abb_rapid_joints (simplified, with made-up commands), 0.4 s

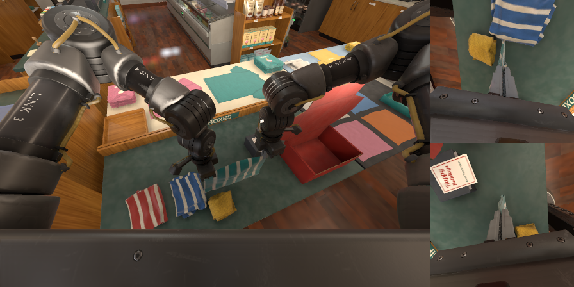R joints 108 21 -119 125 -70 3 80, 419 -199 1011, 0 -13 -99, -94 -34 5, 3. L joints 103 2 -108 129 -64 -1 144, 336 32 1012, -3 -6 -100, 94 34 -5, 3. Torso joints 819. Base. Head 0 54. Camera 122 0 1505, 58 0 -81, 0 -100 0
T_ROB_R: MoveAbsJ [107.8,21.0,-119.0,125.1,-69.9,2.7,79.8], v10, fine, tool0;
T_ROB_R: g_MoveTo 2.6;
T_ROB_L: MoveAbsJ [103.5,2.2,-107.9,128.6,-64.3,-0.8,144.2], v10, fine, tool0;
T_ROB_L: g_MoveTo 2.6;
Set_torso [819.0];
Set_base [0.0,0.0,0.0];
Set_head [0.0,54.4];

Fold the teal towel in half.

T_ROB_R: MoveAbsJ [107.8,21.1,-118.9,125.1,-69.9,2.8,79.8], v10, fine, tool0;
T_ROB_R: g_MoveTo 4.2;
T_ROB_L: MoveAbsJ [103.4,2.1,-107.9,128.6,-64.3,-0.7,144.2], v10, fine, tool0;
T_ROB_L: g_MoveTo 4.2;
Set_base [0.3,0.0,0.0];
Set_head [-0.1,54.4];
